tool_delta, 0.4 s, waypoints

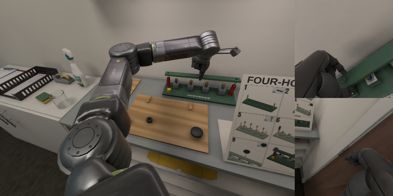R 448 179 -259, 0 100 0, 88 0 47, 96, tips 15 -12 123, 21 106 124, 4 106 125, -13 107 122, -28 104 102. L 245 377 580, -2 100 2, -29 1 -96, 15, tips 16 -25 124, 16 -66 126, 7 -45 62, -10 -42 56, -22 -42 51. Base. Head 62 39. Camera 490, -5 66 75, 100 8 0

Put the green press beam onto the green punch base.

R500500500 L503500501499500500486t501479493i503521493m500500500r500500500l500500500 B500500500 E499500
